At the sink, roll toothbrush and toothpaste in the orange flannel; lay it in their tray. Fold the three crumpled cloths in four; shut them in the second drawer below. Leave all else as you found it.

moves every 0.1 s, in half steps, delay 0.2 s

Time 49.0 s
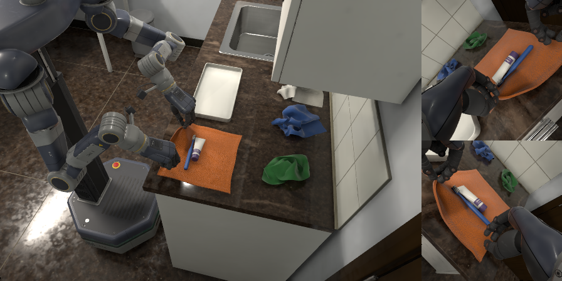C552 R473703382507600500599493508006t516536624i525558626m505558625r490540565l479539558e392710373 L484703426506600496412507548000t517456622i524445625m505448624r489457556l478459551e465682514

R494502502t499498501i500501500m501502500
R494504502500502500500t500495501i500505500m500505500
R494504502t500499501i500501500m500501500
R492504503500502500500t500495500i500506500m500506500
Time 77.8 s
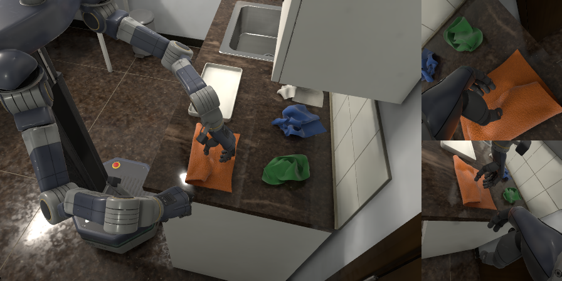C552 R484692336506600506573491568049t515514624i524579625m506579625r490540566l478539560e408687338 L512704392469595506407468517040t515481624i521426625m504425626r487425622l472423609e476661468

L491484504497498480500
L491478504497498477500t500503500i500497500m500497500r500497500l500497500
L491476504496498478500e505498514
L489474506496498478500t500503500i500497500m500497500r500497500l500497500e505496514
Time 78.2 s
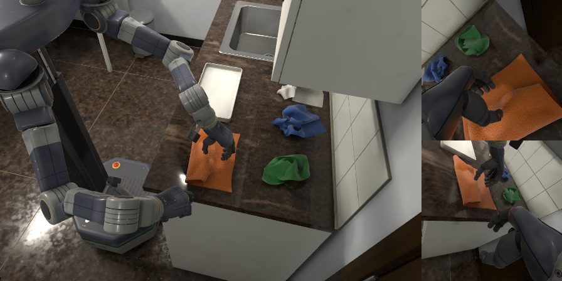C552 R484692336506600506573491568049t515514624i524579625m506579625r490540566l478539560e408687338 L512702393484599503403484516047t515484624i521423625m504422626r487422622l473420609e476663471

L489472506497498477500e504496509
L491474504497498477500t501503500i500497500m500497500r500497500l500497500
L491474504497498480500
L491476504498500484500t500503500i500497500m500497500r500497500l500497500
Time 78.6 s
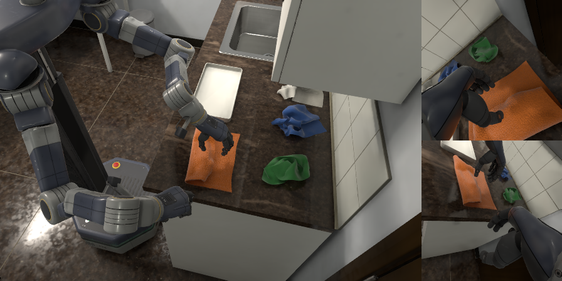C552 R484692336506600506573491568049t515514624i524579625m506579625r490540566l478539560e408687338 L511697393502600500401502514052t514487624i521420625m504419626r487419622l473417609e477663474

L492482503497500487500
L492486503497500490500t500502500
L495492504
hold
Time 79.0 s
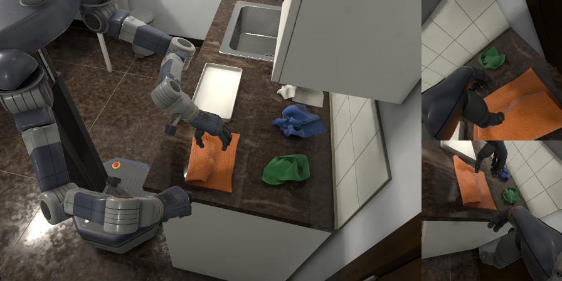C552 R484692336506600506573491568049t515514624i524579625m506579625r490540566l478539560e408687338 L510692393515599498402515514058t515490624i522416625m504416626r487416622l472413609e478663475

hold
hold
hold
hold
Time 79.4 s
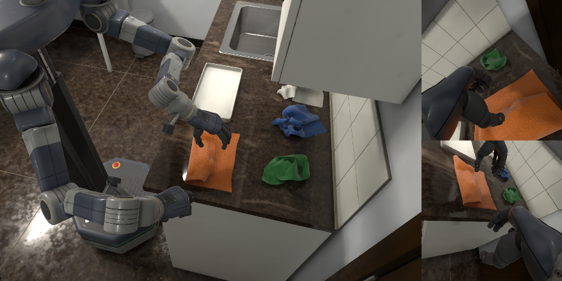C552 R484692336506600506573491568049t515514624i524579625m506579625r490540566l478539560e408687338 L510691393517598497402517513060t515491624i522416625m504416626r487416622l472413609e478663476

L500498503
L501498502
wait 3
R503498510 L497500515501500502500t500496500i499502500m500501500r500501500l500502500
R509498518 L496502528502500506500t500492500i499504500m500502500r500503500l500504500
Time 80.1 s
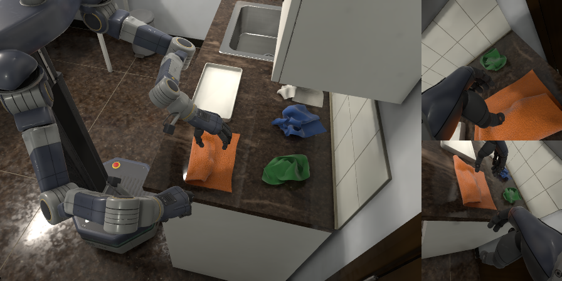C552 R484692336506600506573491568049t515514624i524579625m506579625r490540566l478539560e408687338 L510691393517599497402517513060t515491624i522416625m504415626r487416622l472413609e478663476

R513498527e506498501 L496502538502502509500t500498500i500501500m500501500l500503500
R516498531 L494504545500504510500t500494500i500504500m500503500r500504500l500503500
R517498532 L495506549501504512500t500500499i500501500m500501500
R518498537t500501500i500499500m500499500 L496506554503504513500t500495500i500503500m500502500r500503500l500503500e501506544
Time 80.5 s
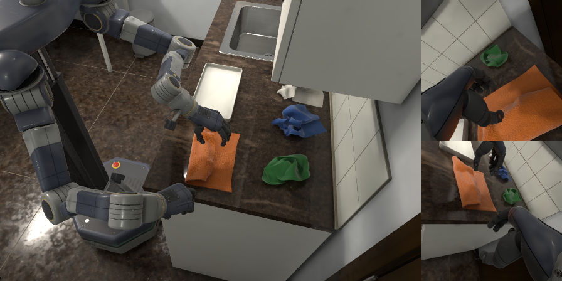C552 R486692339506600506573491568049t515514624i524579625m506579625r490540566l478539560e409687338 L510691398513599498402513514053t515485625i521419625m504417626r487418622l473417609e478664480

R519500541498506501500 L494508555503504513500t499500500i500502500m500504500e500506546
R521500544498514504500m500501500 L494510555503502510500t500497500m500502499r500503500l500503500e497510545
R523502550498522507500t501506500i500498500m500498500 L494510552503502510500t500493499i500505499m500503499
R523504553498528507500t500502500 L496508548501504512500t501500500i500501500m500501500r500503500l500502500
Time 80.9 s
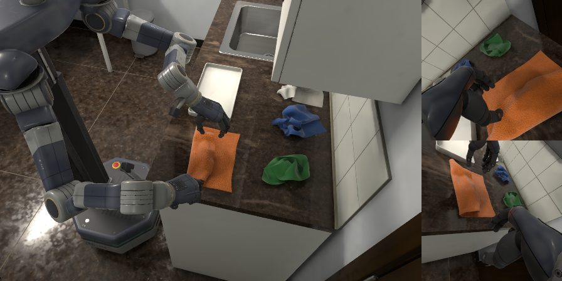C552 R491692347506600506574492567048t515515624i524578625m506578625r490540566l478539560e411688340 L508693409504600499402504517047t515483624i521421625m504419626r487421622l473420609e478666490

R518504547496528505500t500505500i500497500 L497506535502502509500t500497500i500502500m500502500
R515502536496524505500t500499500i500499500 L497506522502502506500t500502500i500502500m500503500r500502500l500502500
R513502530498522507500 L498506517t500498500i500501500m500501500
R512502529496522505500t500499500m500499500 L498506517501500504500t500494499i500503500m500501500r500502500l500502500
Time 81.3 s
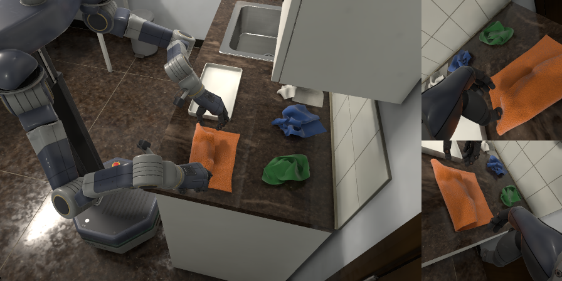C552 R495693356502600503584496554043t515518624i524577625m506577625r490540566l478539560e414690343 L508695418497600501402497519042t515480624i521424625m504422625r487424622l472422609e477669498

R512502529496522505500 L498504514t500501500i500499500
R512504529496522505500i500499500m501500500 L498504511t500497500i500502500m500502500l500502500
R511504527496522505500t500505500i500497500m500498500r500500499l501500499 L498506507500502500500t500502501m500503500
R509504528499522506500t500502500i500498500r500500501l501500500 L498506507501502502500t500499500i500501500m500501500
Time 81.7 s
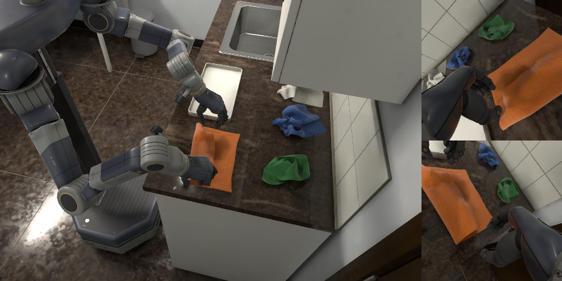C552 R499694363497600501593502536043t515518624i524576625m506576625r490540566l478539560e417690346 L507697422493600502402493520036t515476624i521426625m504424625r487426622l472424609e476670501

R513506533498526507500t500505500i500498500m500498500r500500499 L498510504t500493499i500504500m500502500
R515508536496530508500t500500501r500500501 L497514502t500501500i500501500m500502500
R512510529496524505500t500503500i500498500m500499500r500500499 L498518501
R506512518498516504500t500499500i499500500r500500501 L498520501
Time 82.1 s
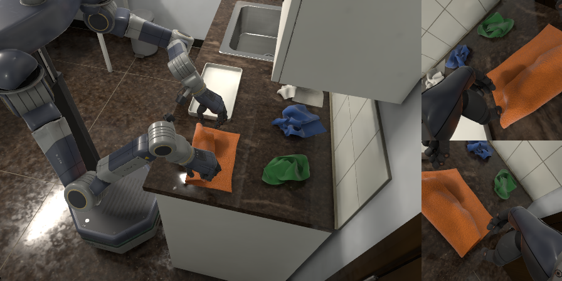C552 R501695370492600500598508518038t515521624i524574625m506574625r490540566l479539559e421690349 L507699423492600502402492520034t515476624i521428625m504426625r487427622l472425609e475671502

R502514509500508503500i500501500 L498520501
R498514504t500498500i500501500 L498518501
R498518501 L498514501
R497520500 L497510502e500500503
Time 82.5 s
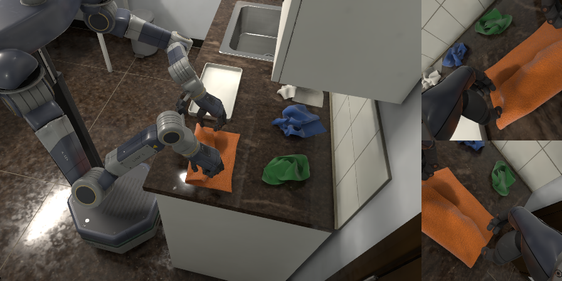C552 R504698374489599500599511505036t515522624i523572625m506573625r490540566l479539560e424690351 L507702424492600502402492520035t515478624i521428625m504428625r487427622l472425609e474674502

R497520500e490504497 Le501496504
R498518501 L497500500
R498514501
R498510501
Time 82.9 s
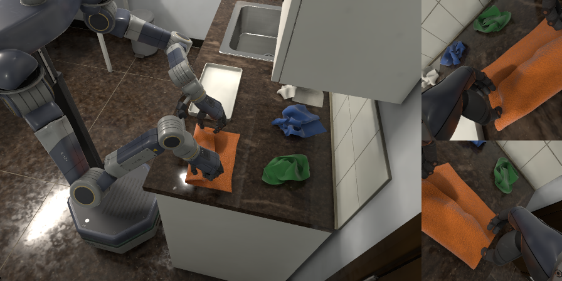C552 R503702374488599500599512505037t515521624i524573625m506573625r490540566l479539560e422691352 L507706424492600502402492520035t515478624i521428625m504428625r487427622l472425609e473674503

hold
hold
hold
hold
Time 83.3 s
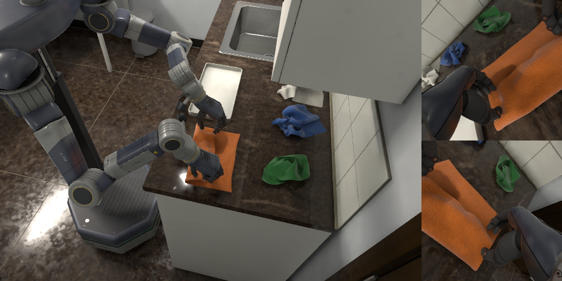C552 R504705374489599500599511505037t515521624i524573625m506573625r490540566l479539560e421692352 L507706424492600502402492520035t515478624i521428625m504428625r487427622l472425609e473674503

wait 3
R498502501 L499502498
R498506501 L499504498
R497508500 L498506501
R497508500 L498508501
R498508501 L498510501
R498510501 L498508501497500500500
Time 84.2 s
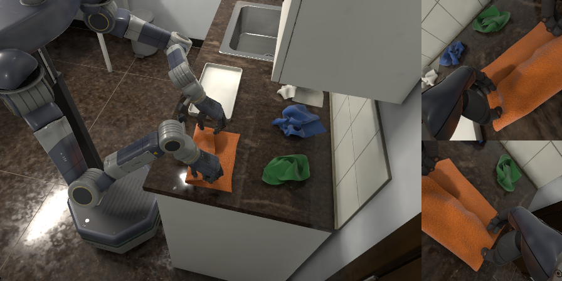C552 R504706374488599500599512505037t515521624i524573625m506573625r490540566l479539560e420693352 L507707423492600502402492520035t515478624i521428625m504428625r487427622l472425609e473675503

R497508500 L498506501
R497504500 L498504501
R498502501 L498502501
hold
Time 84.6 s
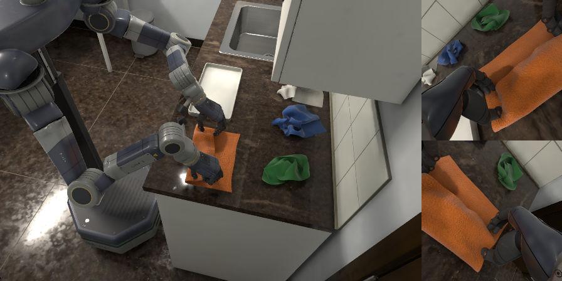C552 R504708374488599500599512505037t515521624i524573625m506573625r490540566l479539560e419694353 L507708423492600501402492520035t515478624i521428625m504428625r487427622l472425609e472676504

R498498501498500501500
hold
hold
R496500501t500501500m500501500 Li500499500r500503500l500503500
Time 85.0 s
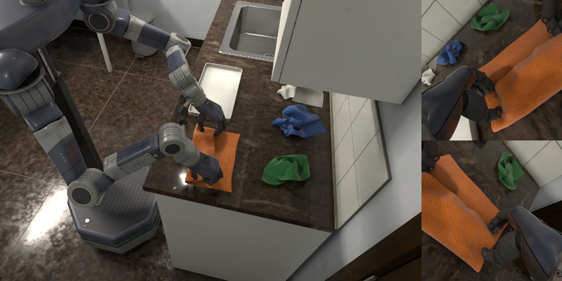C552 R504709374488599499599512505037t515521624i524573625m506573625r490540566l479539560e419694353 L507709423492600501402492520035t515478624i521428625m504428625r487427622l472425609e472676504

R494498502t500505499i500498500m500499500r500500499l500500499 L496498501t500496500i500502500m500501500r500506500l500505500
R494498502t500503500i500497500m500497500l500499500 L494498502t500497500m500503500r500503500l500503500
R496498501t500504500m500498500 Lt500497500i500501500m500501500r500503500l500503500
R494498499t501510498i500495499m500496499r500501498l500500498 L495500504t500492498i500504499m500503499r500503500l500503500
